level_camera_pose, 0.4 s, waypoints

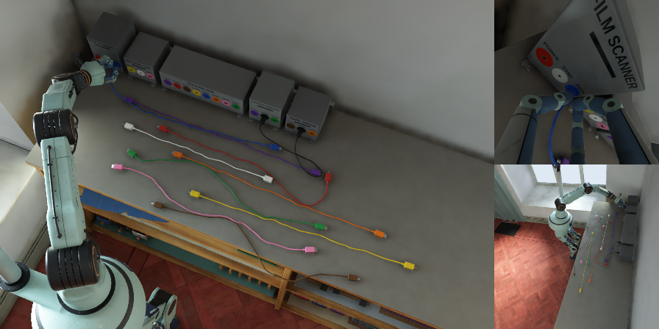R -501 1616 1182, 39 55 74, 90 -40 -18, 7, tips 0 -16 144, 0 1 137, -14 10 145. Base. Camera 2512, 0 90 43, 100 0 0
R375904546539555574590460482007t500500500i500500500m500500500 B500500500

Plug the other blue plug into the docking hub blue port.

R386896531546557568588461474029t500492503i519510509m494502501
